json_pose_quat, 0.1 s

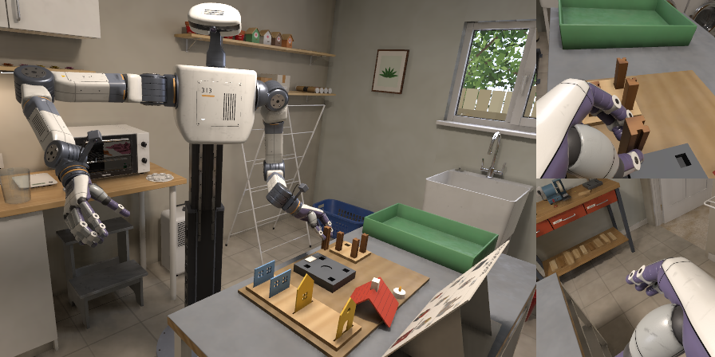R 599 -332 1170, 28 71 -64, 93 -37 0, 96, tips 15 -12 123, 21 106 124, 4 106 125, -13 107 122, -28 104 102. L 381 347 970, 63 30 -72, 43 -90 0, 16, tips 15 -31 124, 23 -62 126, 6 -61 125, -10 -42 56, -22 -42 51. Base. Camera 1392 -275 1515, -89 34 -29, 34 94 7
{"right": {"position": [0.599, -0.332, 1.170], "rotation": [0.237, -0.752, -0.507, -0.349], "gripper": 0.096, "thumb": [0.015, -0.012, 0.123], "index": [0.021, 0.106, 0.124], "middle": [0.004, 0.106, 0.125], "ring": [-0.013, 0.107, 0.122], "little": [-0.028, 0.104, 0.102]}, "left": {"position": [0.381, 0.347, 0.970], "rotation": [0.085, -0.904, -0.205, -0.366], "gripper": 0.016, "thumb": [0.015, -0.031, 0.124], "index": [0.023, -0.062, 0.126], "middle": [0.006, -0.061, 0.125], "ring": [-0.010, -0.042, 0.056], "little": [-0.022, -0.042, 0.051]}, "base": [0.000, 0.000, 0.000]}

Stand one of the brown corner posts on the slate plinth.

{"left": {"position": [0.385, 0.338, 0.943], "rotation": [0.082, -0.904, -0.204, -0.366], "gripper": 0.001, "thumb": [0.016, -0.039, 0.122], "index": [0.023, -0.057, 0.124], "middle": [0.006, -0.056, 0.124], "little": [-0.021, -0.042, 0.051]}}
